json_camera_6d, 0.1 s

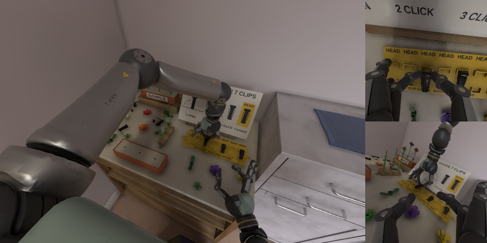R 170 195 549, -16 -71 69, 87 -44 -24, 44, tips 0 -31 145, 23 101 131, 0 30 147, -23 103 129. L 133 76 758, 0 60 80, 92 30 -23, 16, tips 0 18 144, 23 -78 145, 0 -16 146, -23 -77 146. Base. Head 23 44. Camera 1416, 0 -72 -70
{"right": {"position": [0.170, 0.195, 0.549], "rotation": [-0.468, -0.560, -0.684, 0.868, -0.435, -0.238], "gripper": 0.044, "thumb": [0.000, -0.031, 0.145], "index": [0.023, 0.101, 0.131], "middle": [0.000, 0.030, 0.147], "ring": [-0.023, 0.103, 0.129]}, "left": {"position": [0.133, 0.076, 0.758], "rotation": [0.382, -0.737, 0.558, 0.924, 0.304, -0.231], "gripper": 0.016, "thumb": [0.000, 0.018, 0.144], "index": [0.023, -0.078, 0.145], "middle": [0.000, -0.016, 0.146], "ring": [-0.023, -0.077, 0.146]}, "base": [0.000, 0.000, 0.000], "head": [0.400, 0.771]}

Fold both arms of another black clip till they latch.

{"right": {"position": [0.170, 0.195, 0.548], "rotation": [-0.468, -0.559, -0.685, 0.868, -0.435, -0.238], "gripper": 0.044, "thumb": [0.000, -0.032, 0.145], "index": [0.023, 0.103, 0.129], "middle": [0.000, 0.030, 0.147], "ring": [-0.023, 0.102, 0.129]}, "left": {"position": [0.133, 0.085, 0.766], "rotation": [0.382, -0.738, 0.555, 0.924, 0.304, -0.232], "gripper": 0.001, "thumb": [0.000, 0.008, 0.140], "index": [0.023, -0.078, 0.146], "middle": [0.000, 0.000, 0.140], "ring": [-0.023, -0.077, 0.146]}, "base": [0.000, 0.000, 0.000], "head": [0.400, 0.771]}
